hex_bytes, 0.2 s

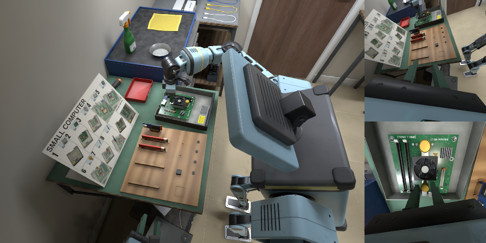R -53 834 763, -1 100 0, -3 0 -100, 26. L -90 664 114, 1 58 81, 82 46 -34, 36. Base. Camera 911, 0 81 59, 100 0 0

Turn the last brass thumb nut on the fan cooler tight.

8008008007FF7FF7F2FED800800800800800800ACE800800800
